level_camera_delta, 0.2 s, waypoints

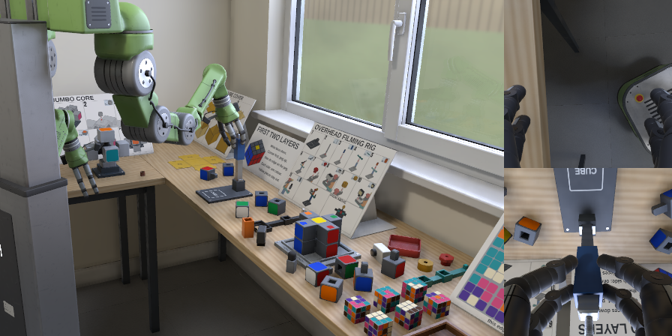R -48 481 1783, 29 94 17, -48 0 87, 19, tips 18 -18 147, 18 17 146, -18 20 147, -18 -20 147. L -573 636 1719, 23 95 19, 42 8 -91, 126, tips 18 74 147, 18 -74 147, -18 -74 147, -18 74 147. Base. Camera 680, 1 31 95, 100 -3 0

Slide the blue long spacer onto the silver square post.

R500562500500502498499t500500500i500499499m500467484r500533484 L500500500500500500500 B500500500
